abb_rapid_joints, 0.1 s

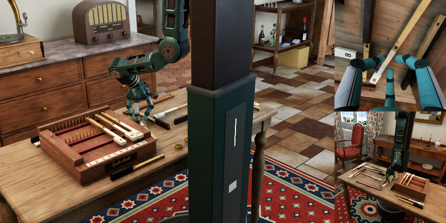R joints -15 -5 80 -32 -101 -52, 295 -2 37, 0 0 -100, 38 93 0, 30, tips 0 -23 152, 20 12 152, -20 12 152. Torso joints 835. Base. Camera -769 934 680, 64 -66 -40, -73 -68 -3
MoveAbsJ [-14.8,-4.8,80.3,-31.5,-100.7,-52.0], vmax, fine, tool0;
g_MoveTo 29.5;
Set_thumb [0.0,-23.0,152.2];
Set_index [20.0,11.5,152.5];
Set_middle [-20.0,11.5,152.2];
Set_torso [835.2];
Set_base [0.0,0.0,0.0];

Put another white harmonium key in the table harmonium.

MoveAbsJ [-14.9,-3.7,75.7,-31.2,-97.6,-50.0], vmax, fine, tool0;
g_MoveTo 30.1;
Set_thumb [0.0,-23.1,152.2];
Set_index [20.2,11.9,152.6];
Set_middle [-20.1,11.6,151.9];
